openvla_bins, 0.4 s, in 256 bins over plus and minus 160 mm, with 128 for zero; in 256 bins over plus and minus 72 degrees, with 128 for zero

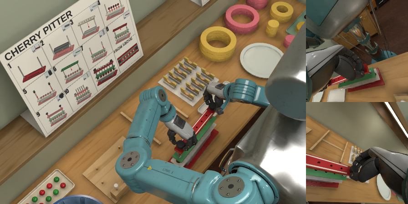R 219 11 1463, -1 58 81, -49 -71 50, 25, tips 15 26 125, 25 66 125, 6 66 125. L 95 143 1369, 1 58 82, -93 -29 21, 26, tips 15 -25 124, 24 -66 126, 6 -66 125. Base. Camera 1383, 0 -58 -82

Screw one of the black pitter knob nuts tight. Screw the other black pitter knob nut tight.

127 128 128 128 99 86 96 128 123 128 128 132 128 128 132 128 128 128 128 128 99 87 100 128 131 128 127 122 127 128 123 128 128 128 128
